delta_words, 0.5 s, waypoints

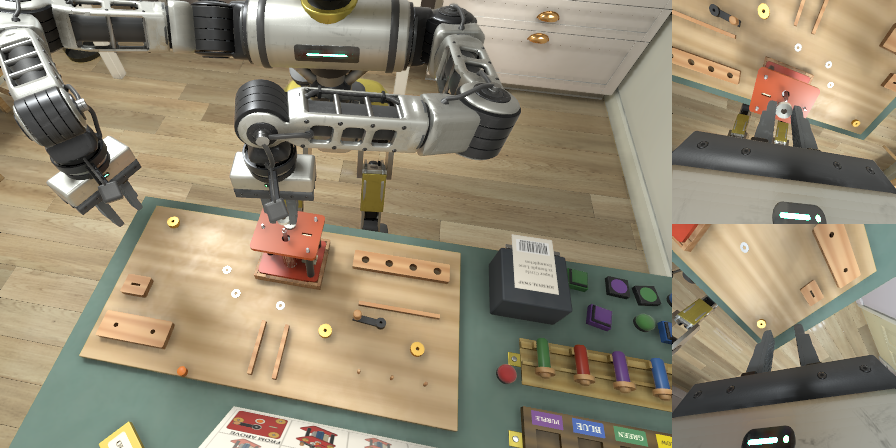R -358 557 381, 0 100 0, -56 0 -83, 29. L -86 531 354, 0 100 -1, -100 0 6, 22. Base. Camera 742, 0 84 54, 100 0 0

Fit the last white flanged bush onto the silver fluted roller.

R right 0 L left 4 down 16 away 3 tipaway 0 close 12 B500500500
